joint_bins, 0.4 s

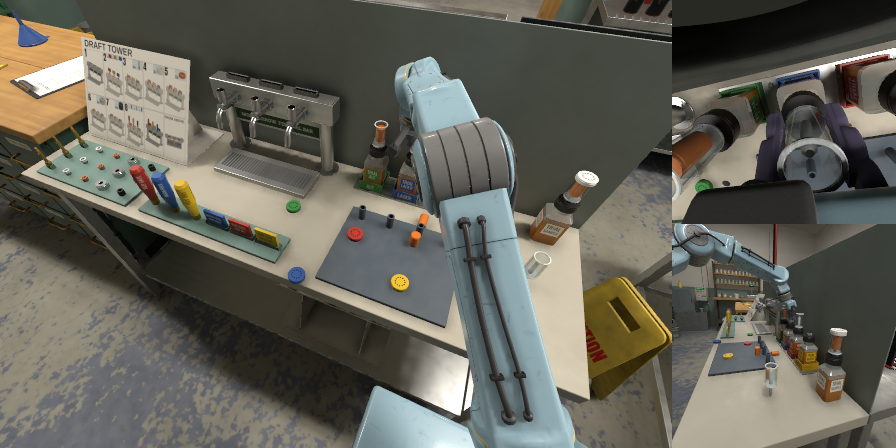R joints -39 51 -23 59 -7 62 7, 702 317 990, 37 0 -93, -1 -100 0, 32. Torso joints 488. Base. Camera 10 216 1472, 59 26 -77, 41 -91 0

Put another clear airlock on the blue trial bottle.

128 129 128 130 129 124 130 77 128 128 128 128
